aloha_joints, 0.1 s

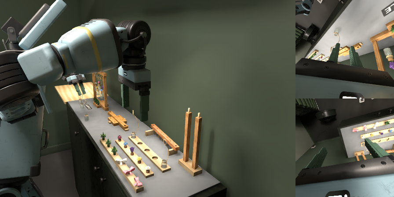R joints 24 115 5 99 118 -104 11, 310 -523 370, 0 1 -100, 1 100 1, 110. L joints 132 91 -117 122 -75 71 151, 362 372 174, 20 -38 -90, 86 51 -3, 28. Torso joints 503. Base. Camera 46 -1070 602, 47 83 -31, 87 -49 1
[2.297, 1.587, -2.044, 2.131, -1.310, 1.241, 2.630, 0.26, 0.420, 2.007, 0.094, 1.727, 2.062, -1.807, 0.196, 1.00, 0.503, 0.000, 0.000, 0.000]

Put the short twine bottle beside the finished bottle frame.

[2.266, 1.538, -2.008, 1.985, -1.377, 1.401, 2.615, 0.26, 0.421, 2.007, 0.094, 1.728, 2.062, -1.808, 0.196, 1.00, 0.503, 0.000, 0.000, 0.000]
